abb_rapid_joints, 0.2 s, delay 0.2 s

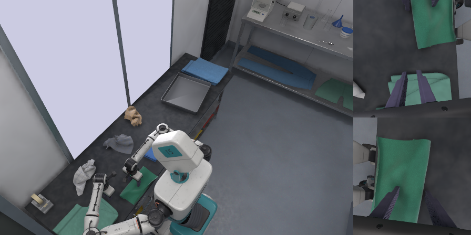R joints 87 2 -95 93 86 -85 -2, 377 64 17, 0 -1 -100, 100 4 0, 66. L joints 95 57 -93 112 93 -90 -32, 421 256 81, 0 0 -100, -100 -4 0, 24. Torso joints 258. Base. Camera -202 532 1639, 33 -53 -78, -81 -58 6
T_ROB_R: MoveAbsJ [86.7,2.2,-95.0,92.7,86.3,-85.4,-1.7], vmax, fine, tool0;
T_ROB_R: g_MoveTo 66.0;
T_ROB_L: MoveAbsJ [95.2,57.2,-93.1,112.4,93.2,-90.2,-32.4], vmax, fine, tool0;
T_ROB_L: g_MoveTo 24.5;
Set_torso [257.7];
Set_base [0.0,0.0,0.0];

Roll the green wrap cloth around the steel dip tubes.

T_ROB_R: MoveAbsJ [86.4,2.2,-95.3,92.6,86.0,-85.1,-1.8], vmax, fine, tool0;
T_ROB_L: MoveAbsJ [95.2,56.5,-92.9,110.9,93.0,-90.3,-33.3], vmax, fine, tool0;
Set_base [-0.1,0.0,0.0];
